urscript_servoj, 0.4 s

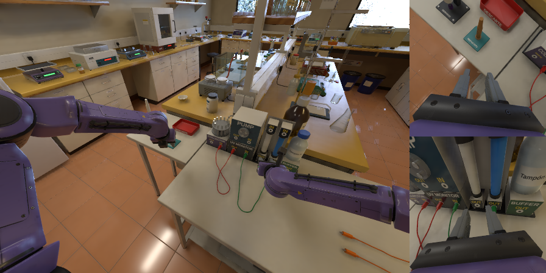R joints 103 38 57 108 4 66 85, 640 -141 897, 87 2 -50, 3 -100 0, 36. L joints 141 34 20 100 -68 -46 -103, 610 314 935, 46 13 -88, 29 -96 0, 36. Torso joints 696. Base. Camera 133 19 1422, 75 18 -64, 24 -97 0
servoj([1.7977, 0.6717, 0.9970, 1.8836, 0.0776, 1.1460, 1.4877]) # right
rq_move(156) # right
servoj([2.4627, 0.5956, 0.3557, 1.7540, -1.1804, -0.8067, -1.7923]) # left
rq_move(156) # left
set_torso([0.696])
set_base([0.000, 0.000, 0.0000])

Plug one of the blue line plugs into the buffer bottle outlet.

servoj([1.9075, 1.1180, 0.8560, 1.9362, 0.2284, 0.4260, 1.3118]) # right
servoj([2.4627, 0.5955, 0.3551, 1.7541, -1.1816, -0.8062, -1.7914]) # left
set_base([0.000, 0.000, 0.0003])
